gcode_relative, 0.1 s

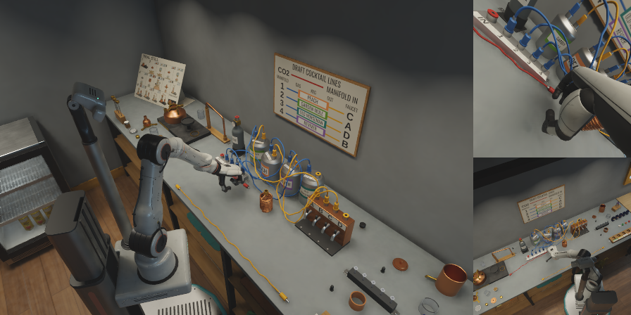R 464 428 839, 14 -12 -98, 89 44 8, 18, tips 24 39 154, 24 94 157, 9 62 105, -14 57 94, -30 56 84. Base. Camera 300 -844 2029, 12 78 -61, 98 -19 -6

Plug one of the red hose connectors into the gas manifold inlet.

G91 G1 X0.0 Y0.0 Z0.0 A0.0 B0.0 C0.0 S18.0
